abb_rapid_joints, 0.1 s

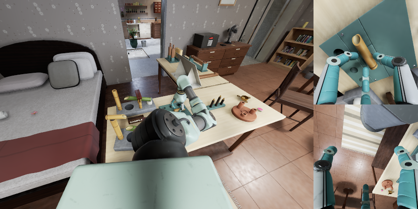R joints 118 11 -77 95 -108 132 133, 383 11 451, 0 0 -100, 0 100 0, 142, tips 0 -82 147, 71 41 147, -71 41 147. L joints 51 26 85 87 75 138 126, 243 673 62, 0 0 -100, 24 -97 0, 41, tips 0 28 146, 25 -14 146, -25 -15 146. Torso joints 395. Base. Head 86 42. Camera 32 86 642, 5 74 -67, 100 -7 0
T_ROB_R: MoveAbsJ [118.4,11.0,-76.8,94.7,-107.8,131.8,132.9], vmax, fine, tool0;
T_ROB_R: g_MoveTo 142.1;
T_ROB_R: Set_thumb [0.0,-81.8,146.7];
T_ROB_R: Set_index [70.7,40.8,146.7];
T_ROB_R: Set_middle [-70.7,40.8,146.7];
T_ROB_L: MoveAbsJ [51.5,26.0,85.0,87.4,74.8,138.2,125.5], vmax, fine, tool0;
T_ROB_L: g_MoveTo 41.4;
T_ROB_L: Set_thumb [0.0,28.1,146.4];
T_ROB_L: Set_index [25.3,-14.4,146.2];
T_ROB_L: Set_middle [-24.7,-14.6,146.4];
Set_torso [394.9];
Set_base [0.0,0.0,0.0];
Set_head [85.8,42.0];

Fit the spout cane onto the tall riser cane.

T_ROB_L: MoveAbsJ [49.1,25.6,84.9,86.5,77.8,137.7,127.8], vmax, fine, tool0;
T_ROB_L: g_MoveTo 23.2;
T_ROB_L: Set_thumb [0.0,20.4,146.4];
T_ROB_L: Set_index [17.9,-10.5,146.2];
T_ROB_L: Set_middle [-18.0,-10.6,146.3];
Set_base [-0.1,0.2,0.0];
